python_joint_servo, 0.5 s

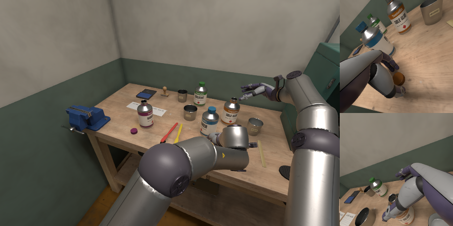R joints 19 45 32 33 49 13, 738 -419 203, 43 75 -50, 86 -50 -2, 106, tips 17 -13 136, 28 115 137, 5 115 138, -18 116 134. L joints -54 62 81 -61 48 94, 506 -244 17, -1 0 -100, -100 0 1, 58, tips 17 -16 137, 26 -89 138, 5 -92 138, -15 -91 134. Camera 58 -4 580, 81 -4 -59, -4 -100 0
right.servo_j([0.328, 0.793, 0.566, 0.571, 0.863, 0.221])
right.gripper.move(0.106)
right.move_thumb(0.017, -0.013, 0.136)
right.move_index(0.028, 0.115, 0.137)
right.move_middle(0.005, 0.115, 0.138)
right.move_ring(-0.018, 0.116, 0.134)
left.servo_j([-0.946, 1.079, 1.407, -1.061, 0.830, 1.647])
left.gripper.move(0.058)
left.move_thumb(0.017, -0.016, 0.137)
left.move_index(0.026, -0.089, 0.138)
left.move_middle(0.005, -0.092, 0.138)
left.move_ring(-0.015, -0.091, 0.134)

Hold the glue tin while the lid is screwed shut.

right.move_thumb(0.017, -0.012, 0.136)
right.move_index(0.029, 0.115, 0.137)
right.move_ring(-0.017, 0.116, 0.134)
left.gripper.move(0.048)
left.move_thumb(0.017, -0.020, 0.137)
left.move_index(0.026, -0.082, 0.138)
left.move_middle(0.005, -0.085, 0.138)
left.move_ring(-0.015, -0.082, 0.134)
